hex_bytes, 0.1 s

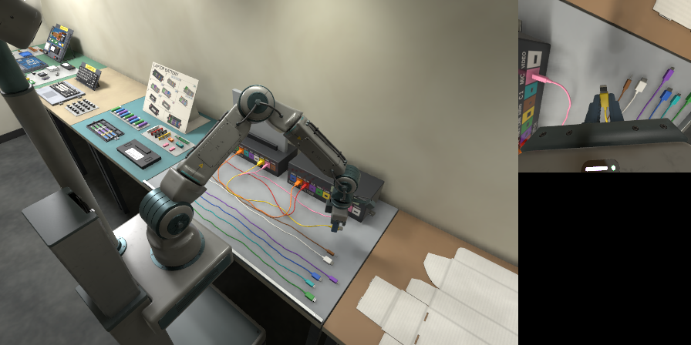R 260 810 641, 0 100 -1, -24 -1 -97, 14. Base. Camera 890, 0 66 75, 100 1 0

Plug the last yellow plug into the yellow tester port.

7D47837F17FF806726FFF800800800
